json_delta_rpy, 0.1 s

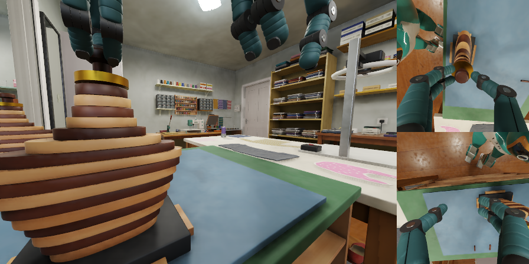R 332 -90 1105, 0 1 -100, -45 89 1, 58, tips 0 -38 145, 12 37 146, -12 37 147. L 346 107 1104, 0 1 -100, 84 54 0, 29, tips 0 24 146, 12 -22 146, -12 -22 147. Base. Head 0 5. Camera 194 0 1031, 100 0 -9, 0 -100 0

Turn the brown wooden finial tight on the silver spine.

{"left": {"position": {"x": -0.4, "y": -0.1, "z": -0.5}, "rotation": {"roll": 0.1, "pitch": 0.0, "yaw": 11.6}}}
